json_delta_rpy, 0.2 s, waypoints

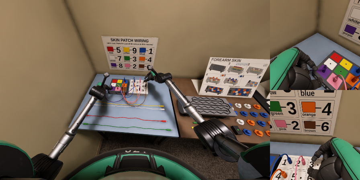R 628 -84 108, 18 57 -80, 96 -28 2, 7, tips 16 31 124, 17 62 125, 6 44 68, -10 42 59, -22 41 54. L 532 194 114, 50 -38 -78, -56 -83 4, 9, tips 15 -31 124, 15 -66 126, 6 -44 73, -10 -40 66, -22 -40 58. Base. Head 0 49. Camera 90 0 618, 64 0 -77, 0 -100 0

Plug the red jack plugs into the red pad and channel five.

{"right": {"position": {"x": -74.3, "y": -30.3, "z": 18.6}, "rotation": {"roll": -21.7, "pitch": -10.1, "yaw": 0.5}, "thumb": {"thumb_x": 0.1, "thumb_y": 0.1, "thumb_z": 0.0}, "index": {"index_x": -0.5, "index_y": -0.2, "index_z": -0.1}, "middle": {"middle_x": 0.0, "middle_y": -0.7, "middle_z": 4.3}, "ring": {"ring_x": 0.0, "ring_y": -1.9, "ring_z": 6.7}, "little": {"little_x": 0.7, "little_y": -1.9, "little_z": 5.6}}, "left": {"position": {"x": -63.0, "y": 55.4, "z": 10.6}, "rotation": {"roll": 17.9, "pitch": -10.4, "yaw": -7.0}, "thumb": {"thumb_x": -0.3, "thumb_y": 0.3, "thumb_z": 0.6}, "index": {"index_x": 0.0, "index_y": 2.1, "index_z": -0.2}, "middle": {"middle_x": 0.4, "middle_y": -0.2, "middle_z": 0.8}, "ring": {"ring_x": 0.0, "ring_y": 0.2, "ring_z": 0.1}, "little": {"little_x": 1.0, "little_y": 1.0, "little_z": 1.0}}, "base": {"forward": 0.3, "left": 0.0, "turn_left": 0.0}, "head": {"pan": -0.2, "tilt": -0.7}}
